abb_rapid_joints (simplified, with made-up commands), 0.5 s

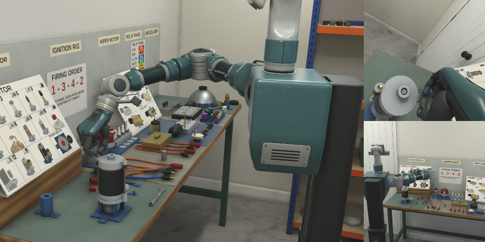R joints 95 57 -103 98 108 -47 -29, 550 -154 181, 0 -1 -100, 46 89 -1, 0, tips 18 34 106, 19 54 108, 7 45 64, -10 43 57, -22 42 51. Torso joints 781. Base. Camera 158 1017 656, 11 -95 -28, -99 -13 4
MoveAbsJ [94.5,57.0,-103.4,98.5,108.0,-46.9,-29.2], v10, fine, tool0;
g_MoveTo 0.4;
Set_thumb [17.7,34.4,106.4];
Set_index [19.2,54.4,107.7];
Set_middle [6.6,45.1,63.5];
Set_ring [-10.1,42.9,56.6];
Set_little [-21.9,41.6,51.4];
Set_torso [781.0];
Set_base [0.0,0.0,0.0];

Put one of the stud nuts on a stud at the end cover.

MoveAbsJ [99.3,58.7,-109.6,112.3,66.7,-46.6,40.1], v150, fine, tool0;
g_MoveTo 0.0;
Set_thumb [19.0,38.8,104.5];
Set_index [19.8,50.9,105.8];
Set_middle [6.6,45.0,63.7];
Set_ring [-10.2,43.0,56.5];
Set_little [-21.4,41.1,51.9];
Set_base [0.0,0.1,0.0];
